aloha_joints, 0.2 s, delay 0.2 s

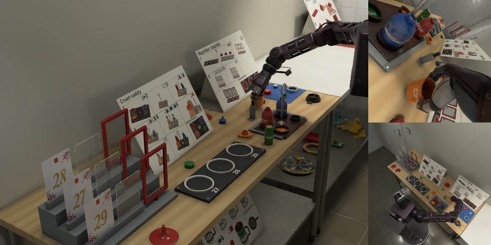R joints 70 58 -99 64 138 -42 -107, 540 -328 62, 30 -7 -95, 21 98 0, 50, tips 13 7 104, 20 69 105, 5 69 105, -8 33 51, -18 33 46. Torso joints 766. Base. Camera -6 1710 926, 37 -82 -43, -92 -40 -2
[1.226, 1.014, -1.736, 1.123, 2.406, -0.741, -1.868, 0.62, 0.013, 0.007, 0.104, 0.020, 0.069, 0.105, 0.005, 0.069, 0.105, -0.008, 0.033, 0.051, -0.018, 0.033, 0.046, 0.766, 0.000, 0.000, 0.000]

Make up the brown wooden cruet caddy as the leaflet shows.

[1.449, 1.122, -1.766, 1.322, 2.251, -0.827, -1.614, 0.43, 0.013, 0.023, 0.103, 0.019, 0.061, 0.105, 0.005, 0.063, 0.104, -0.008, 0.034, 0.048, -0.018, 0.033, 0.044, 0.767, 0.000, 0.000, 0.000]
